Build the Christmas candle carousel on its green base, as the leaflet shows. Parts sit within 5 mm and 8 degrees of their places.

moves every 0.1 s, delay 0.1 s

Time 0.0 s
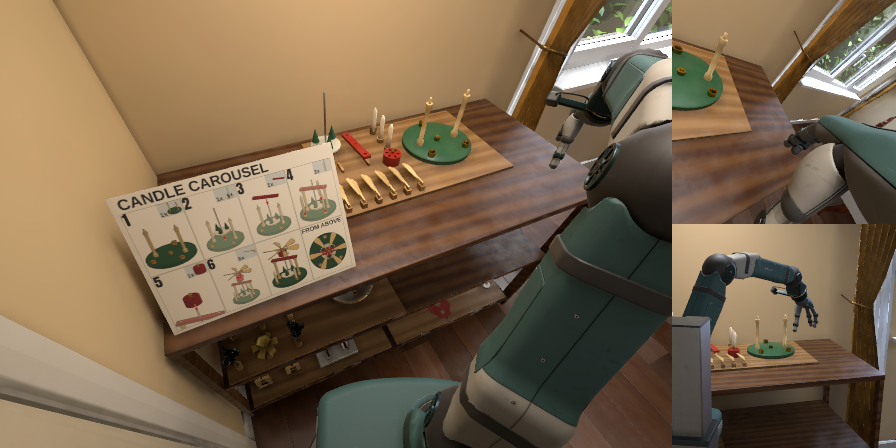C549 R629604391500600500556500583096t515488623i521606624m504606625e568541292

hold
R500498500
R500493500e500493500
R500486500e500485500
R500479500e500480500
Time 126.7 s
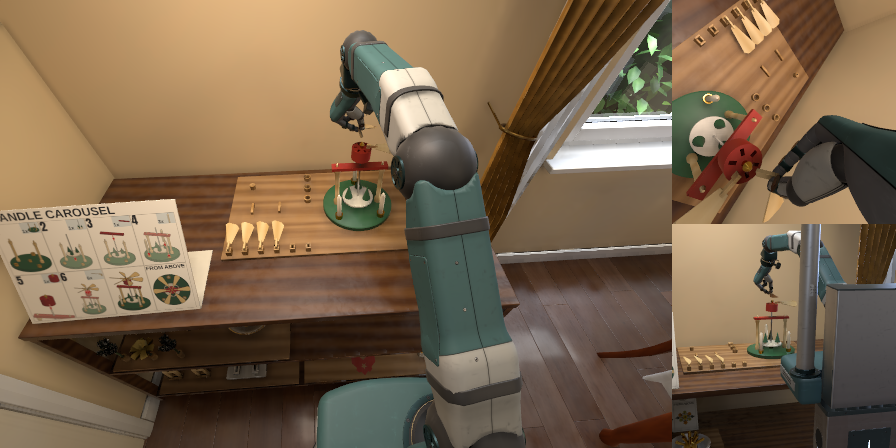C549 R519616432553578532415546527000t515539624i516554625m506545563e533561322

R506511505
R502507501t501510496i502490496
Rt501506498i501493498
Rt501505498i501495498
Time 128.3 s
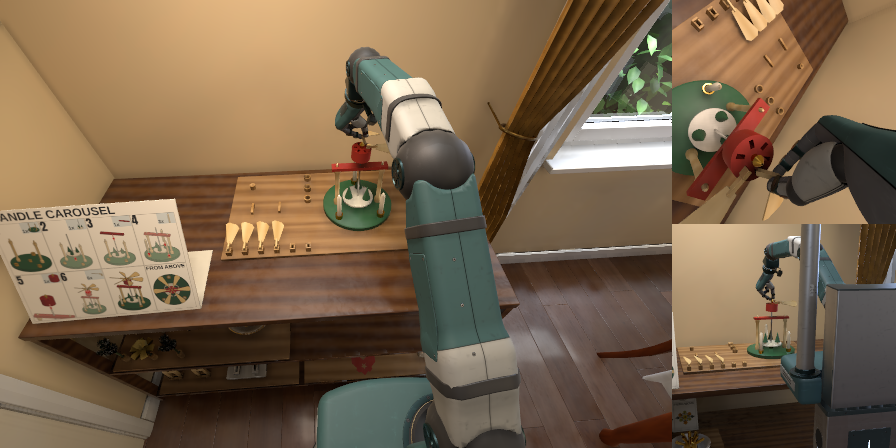C549 R521623435553578533416545530000t515539624i516555625m506545564e534564325

R500501501502503502500
R501500500505506504500
R502499499507508506500
R503498498509510508500
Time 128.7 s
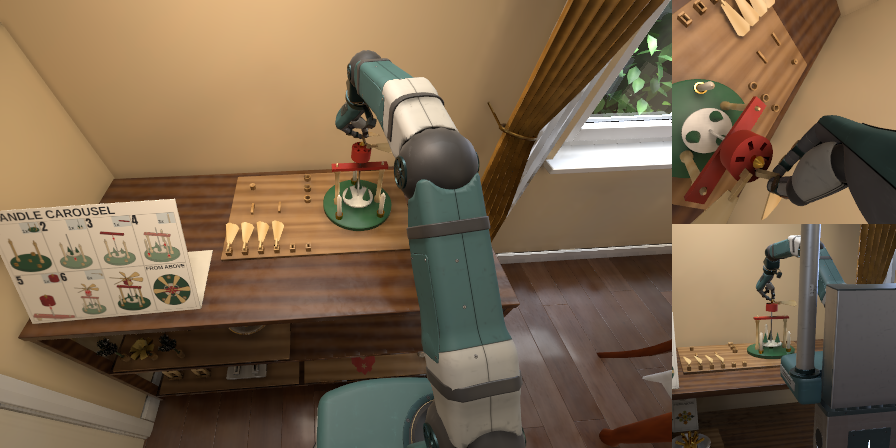C549 R521623435552578534416540537000t515539624i516555625m506545564e535562324

R503498498511511509500
R503499498511511510500
R503499498510511510500t501507498i501493498
R503499497510511511500t501508497i501492497
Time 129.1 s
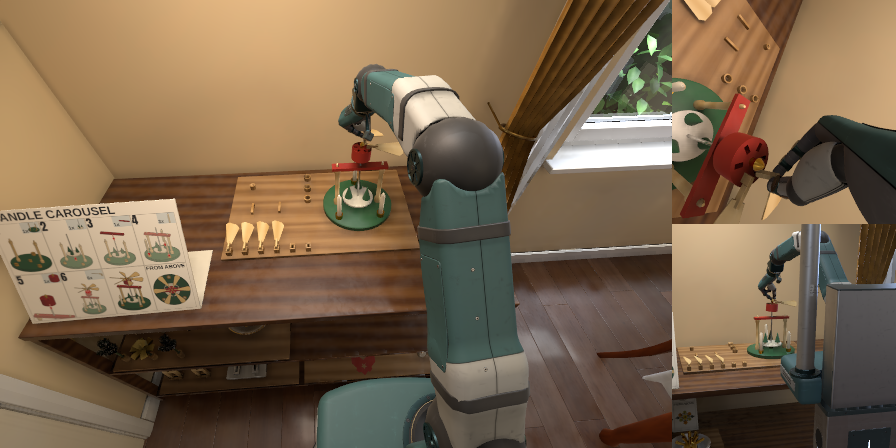C549 R523623435547580538420521556000t515539624i516555625m506545564e536555317

R503500497511509510500t501509497i501490497m500500499
R503500496512507509500t501510496i502489496
R502501496512503505500t501511496i502488496
R500502495513497498500t501507498i501492497
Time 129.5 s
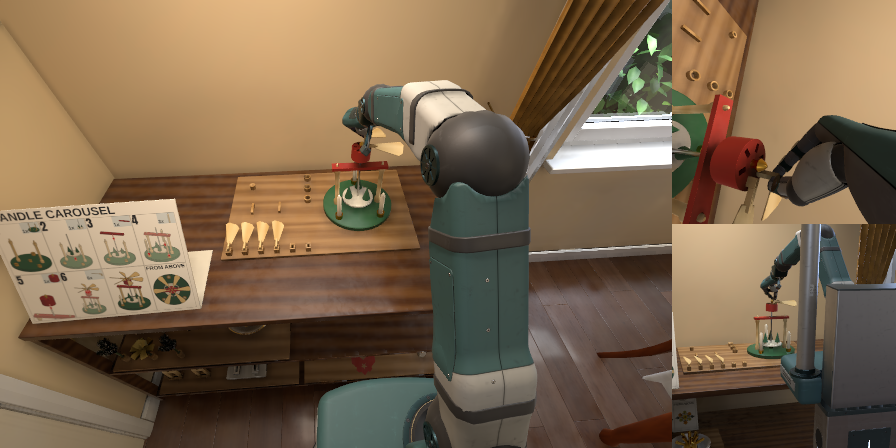C549 R524622434541579546426500567000t515540624i516554626m506545563e538549311

R498502495514493494500t501506498i501493497
R498502495512494493500t501505499i501494498
R499502496509496495500i501495498m500500501
R500502498505497497500
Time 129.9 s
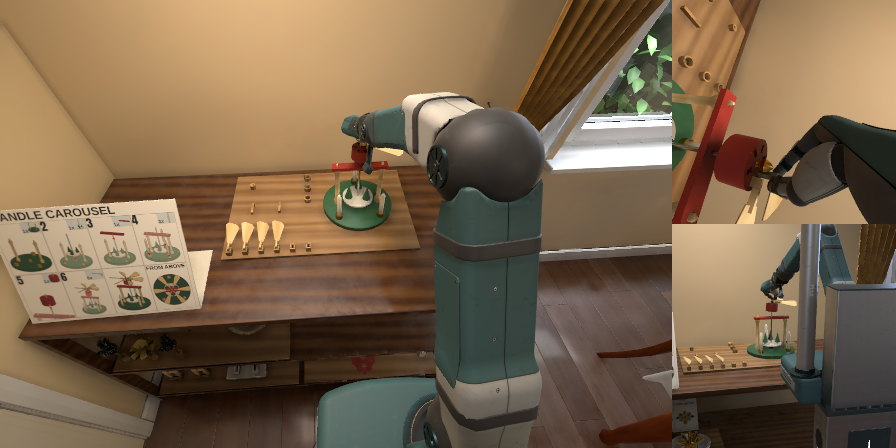C549 R523623432542566563421494560000t515539624i516555625m506545563e538546307

R500502499502499498500
hold
hold
hold
R500502499501500500500
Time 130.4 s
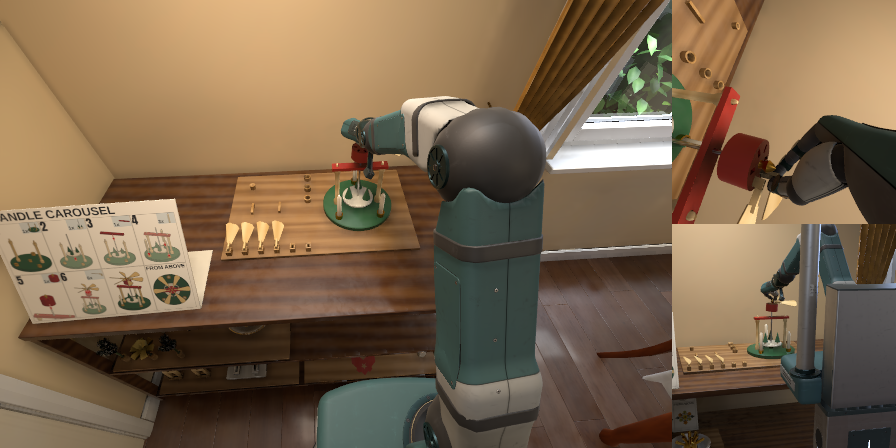C549 R523623432542563565419493559000t515539624i516555625m506545564e538546307

R499503498502500501500
R499501499499502503500
R500499500495503505500
R502499501491505507500
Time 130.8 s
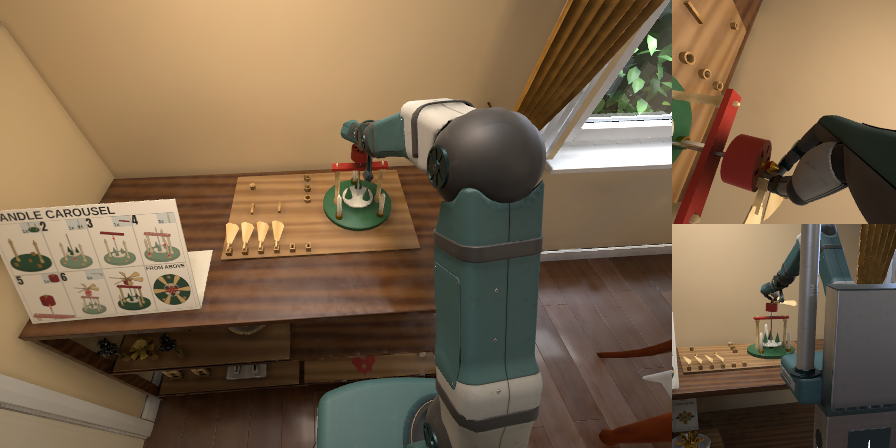C549 R523624432542563565420491559000t515539624i516555625m506545564e538546307

R502499501489507509500
R501498502488508510500
R501497502488509510500
R502498501488510510500
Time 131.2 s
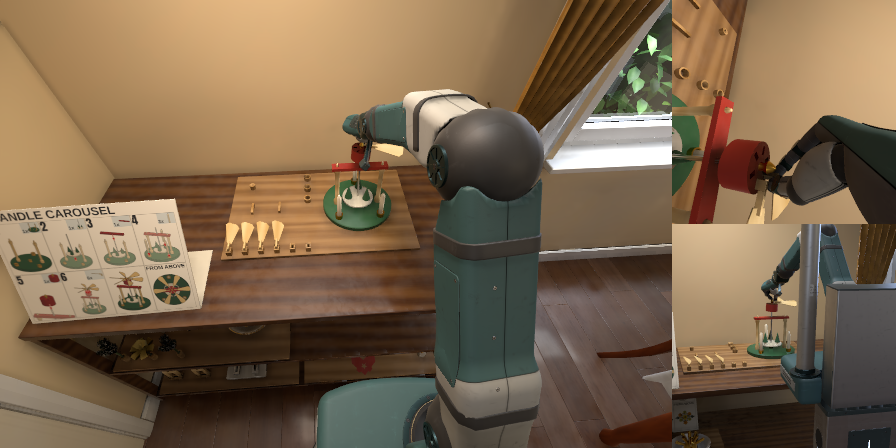C549 R523624432539577551427492568000t515539624i516555625m506545564e539547308

R503499501489510510500
R503499501490511510500
R503499501491512510500
R503500500491512510500
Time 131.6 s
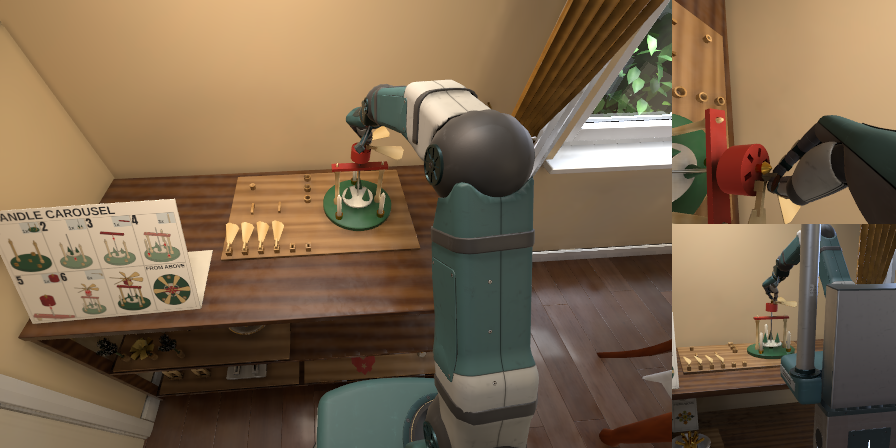C549 R524624431532590531440494580000t515539624i516555625m506545564e539549311

R503501500492513510500
R503501500493513511500t502506498m500500501
R503501500494514510500
R503502499495514510500
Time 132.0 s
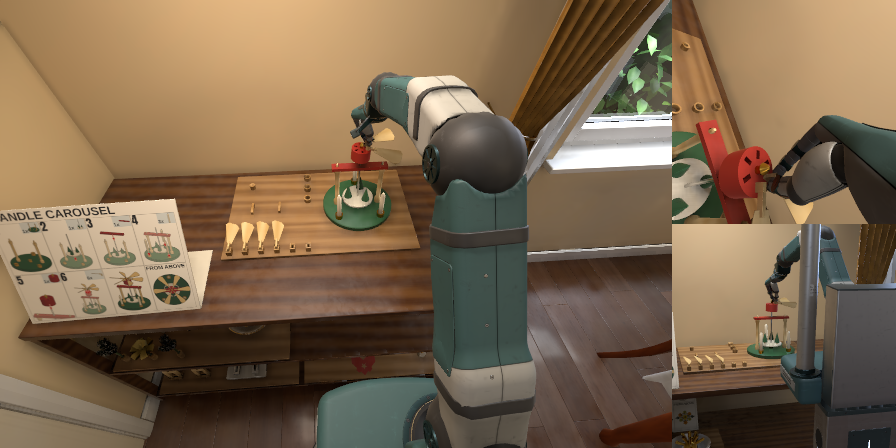C549 R525624431522597514458496591000t514539624i516555625m506545565e540551314

R503502499495514510500
R503502499496514510500
R503502499497515510500
R503502498497515510500
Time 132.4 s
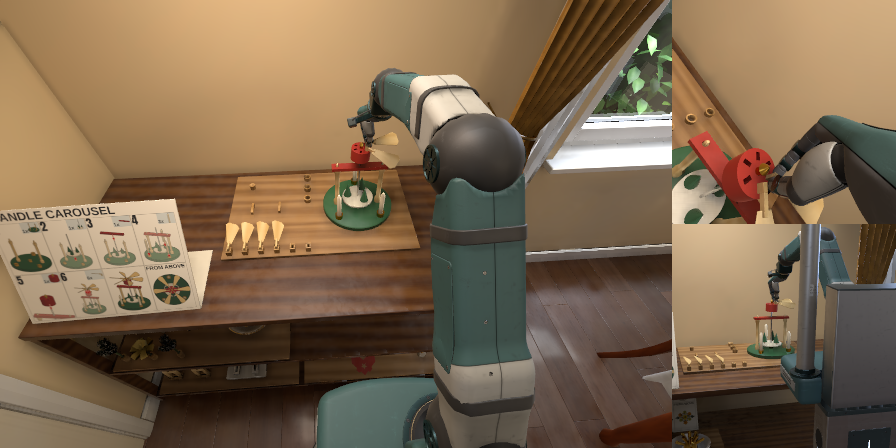C549 R525625430508600504478498598000t515539624i516555625m506545565e540552315

R503501498498514510500
R502501498499514510500
R502501497499513510500
R502501497499512509500
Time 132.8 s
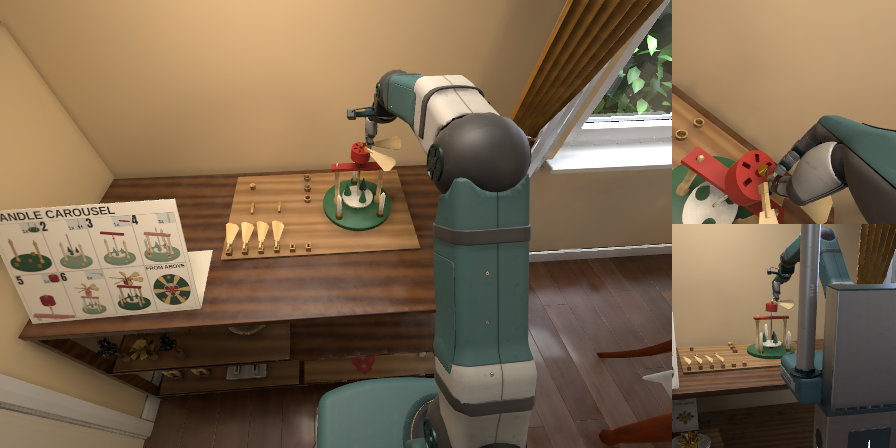C549 R526626429493600500500500600000t515539624i516555625m506545565e541552315

R502501498500511508500
R502501498500509507500
R501500498500508506500
R501500499500507505500
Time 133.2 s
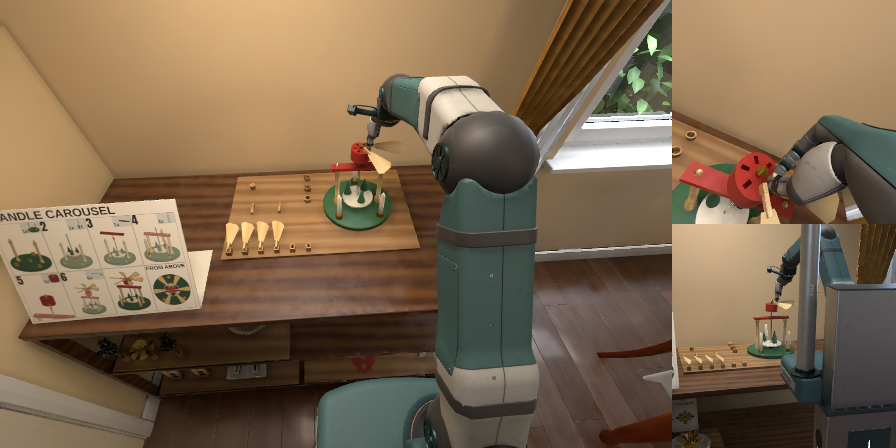C549 R526626428481598502517501599000t515539624i516555625m506545565e542550313

R501501499501506504500
R501501499501505504500
R501500499500504503500
hold
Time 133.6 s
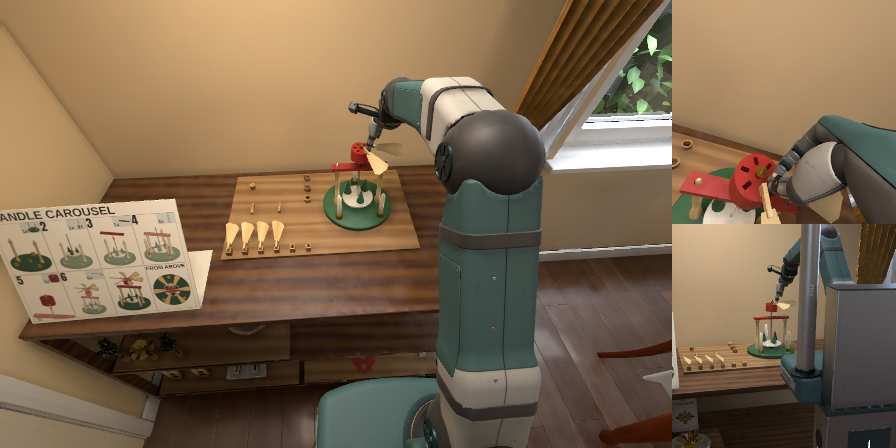C549 R526626427474596505526502596000t515539624i516555625m506545565e542549312

hold
hold
Rt501503499i500497499
Rt499500500i500499500
Rt500498500i500502500
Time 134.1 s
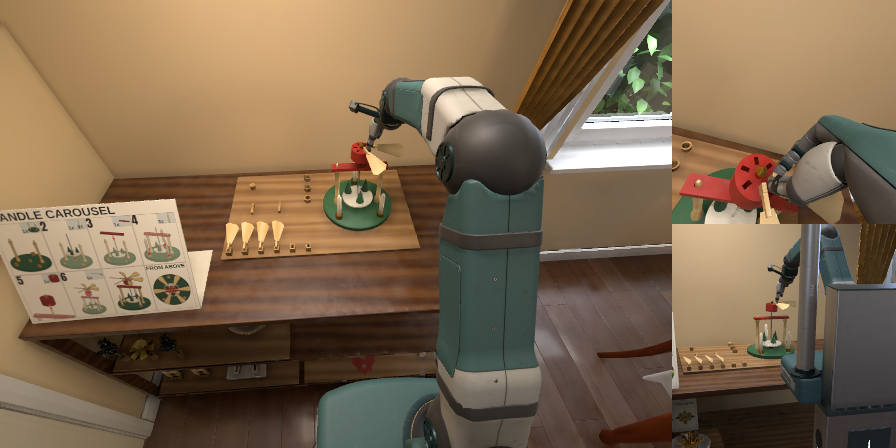C549 R526626427473596505528503596000t515539624i516555625m506545565e542549312

Rt500496500i500504500
hold
hold
hold
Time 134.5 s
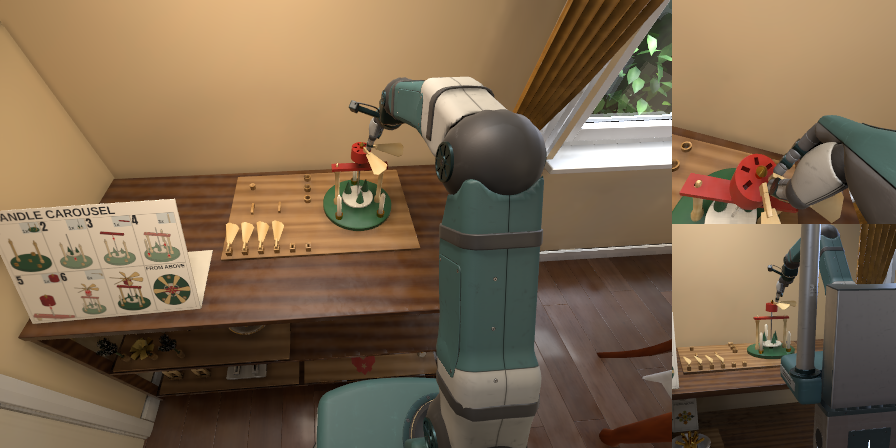C549 R526626427473596505528503596001t515536624i516558625m506545565e542549312

hold
R500498500i499502500
R500494500
R499486499t500497500i499503500m500499503
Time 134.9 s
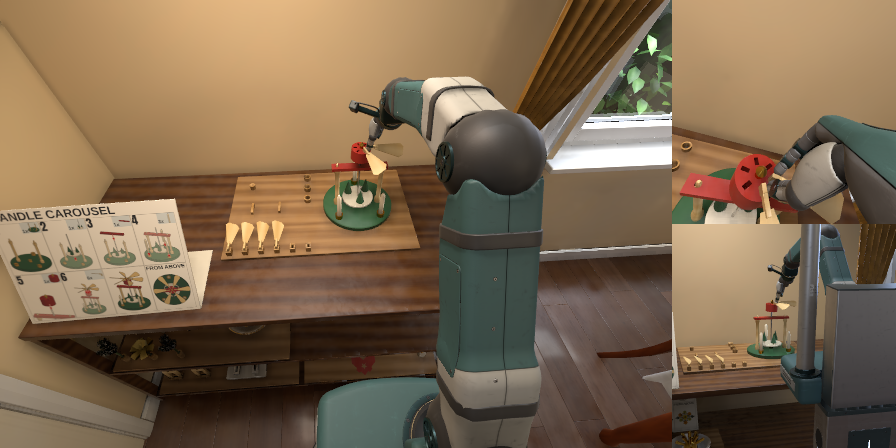C549 R526625427473596505528503596002t515535624i516559625m506545565e542549312

R498478498500499500500m500499505
R493479494502495497500m500501504
R485488488503490494500m500501503
R479497485504486492500m500500502
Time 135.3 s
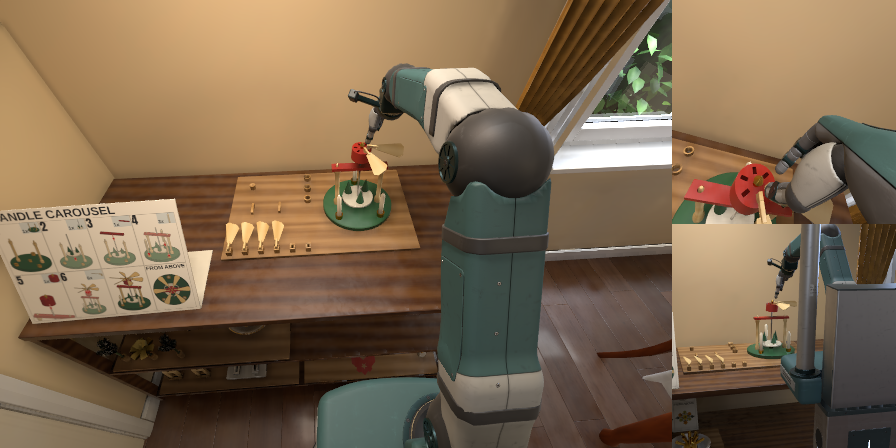C549 R525618426475597505525501597006t514532624i515562625m506544569e542547309

R477500483504485491500m500500502
R477502483504485491500m500500502
R476505483504485492500
R476507483505485492500
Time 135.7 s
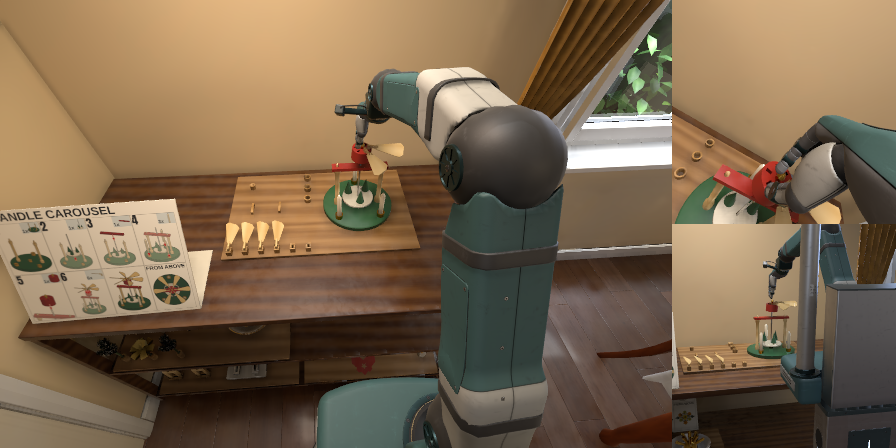C549 R516617419486599507502493600007t515532624i515562625m507545572e540543303

R477510483505485491500m500499501
R477512482505485491500
R477515482505485491500m500499501
R476517482505485491500
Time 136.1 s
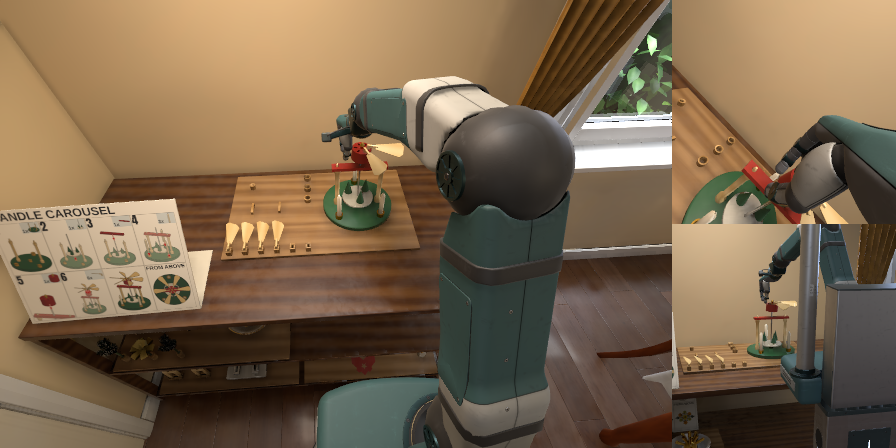C549 R507622412497599513478487597006t515532624i515562625m507544573e537541298

R477520482505485492500
R477522482506485492500
R477522482506485492500
R477522483506486492500
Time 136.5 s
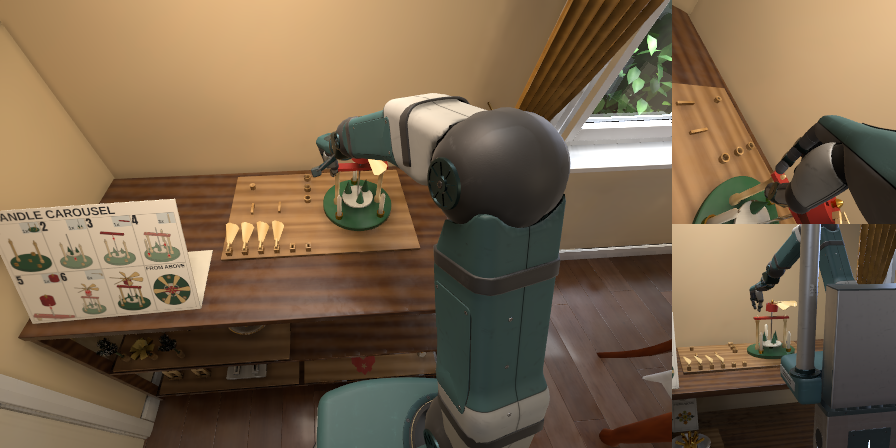C549 R498630404506597522455483588006t515532624i515562625m507543574e535540296

R477523482506486492500
R477523482506485492500
R478523482507485491500
R478522482507485492500
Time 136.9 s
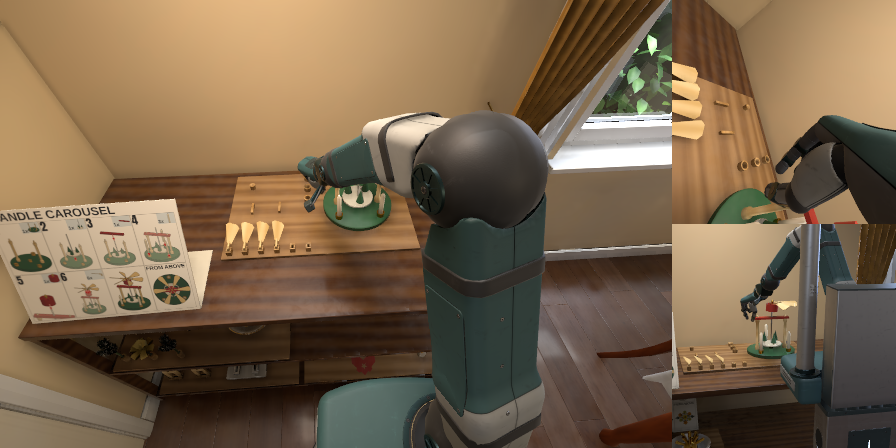C549 R489640397512594533435483574006t515532624i515562625m507543574e531541296

R478523481507486492500
R478523481508486492500
R478523481508486492500
R478523481508486492500
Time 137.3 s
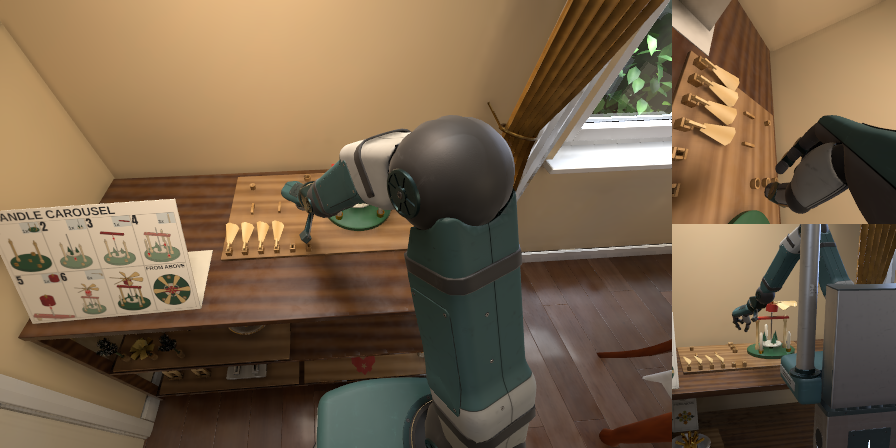C549 R480649390515587547418484555006t515532624i515562625m507543574e526543298

R478523482508486493500
R478524482508486492500
R478523482509486492500
R479523481509486493500
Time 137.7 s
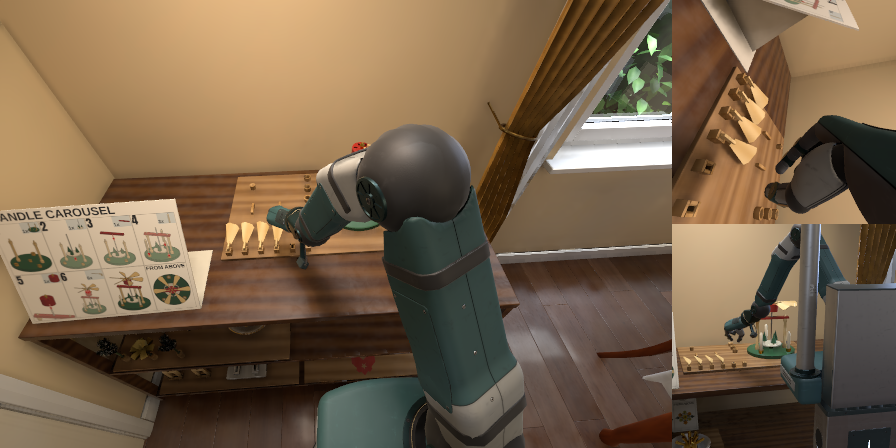C549 R471659383514578560407490535006t515532624i515562625m507543574e519547301

R479523481509487493500
R481522483509488494500
R484518485508490495500
R488513488505492496500
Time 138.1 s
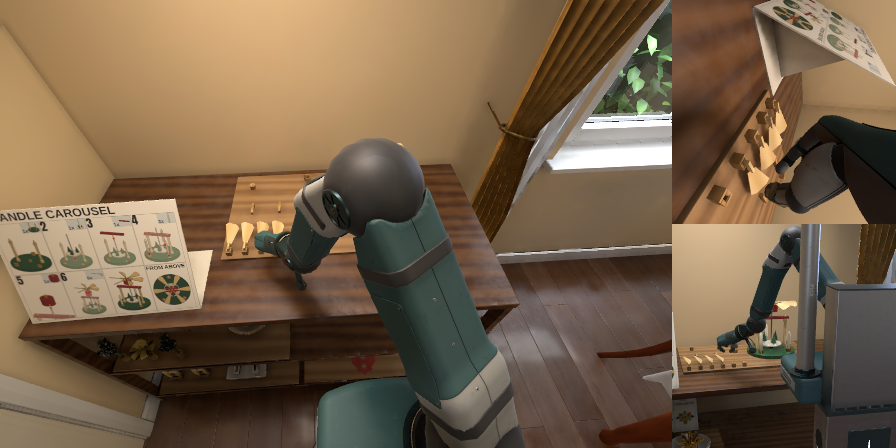C549 R462669376509568573401497515006t515532624i515562625m507543574e511553304

R492508492503495497500
R495505496502497499500
hold
hold
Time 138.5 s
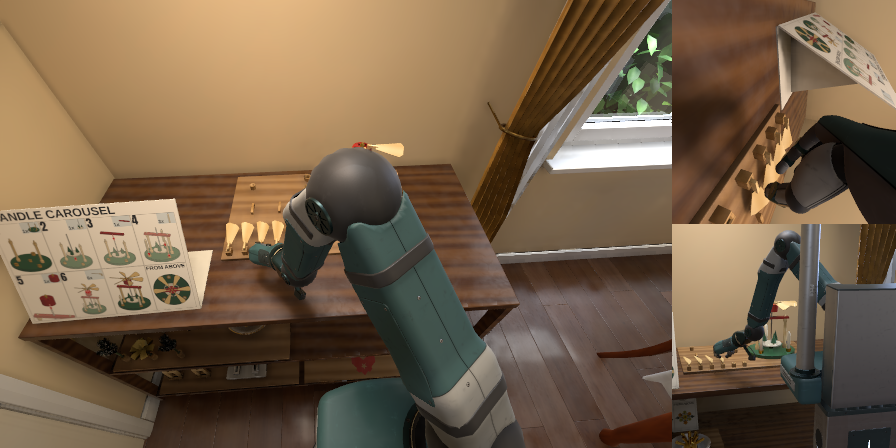C549 R458673373505563578400500507006t515532624i515562625m507543574e507556305

hold
hold
R500502502
R500505505500501500500
R501509509
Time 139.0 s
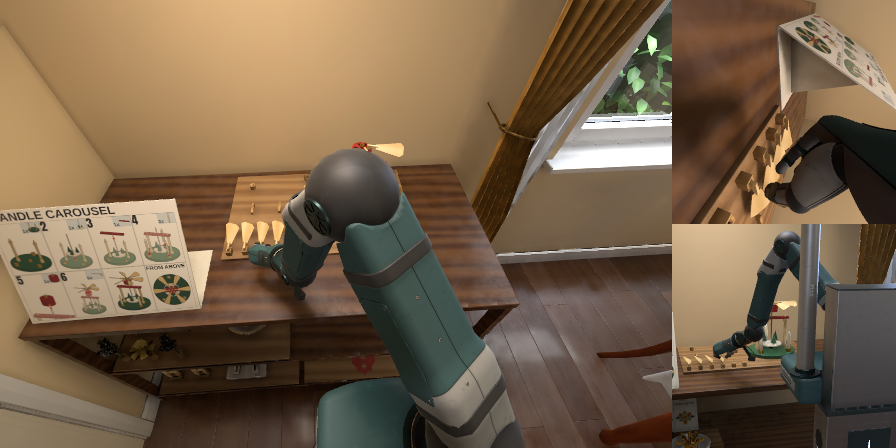C549 R458673373505563578400500507006t515532624i515562625m507543574e507556306

R501512512500502500500
R501513513
R501512512500502500500
R501508509
